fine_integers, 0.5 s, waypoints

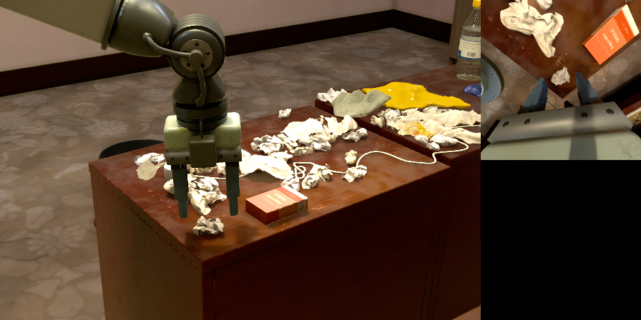R 43 -724 495, 2 -5 -100, -4 -100 5, 56. Camera -736 -714 927, 90 -6 -43, -7 -100 0
4334,-72427,49508,30928,-620,385,5557

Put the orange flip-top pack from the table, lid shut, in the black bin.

4079,-72333,46825,30928,-602,387,5557
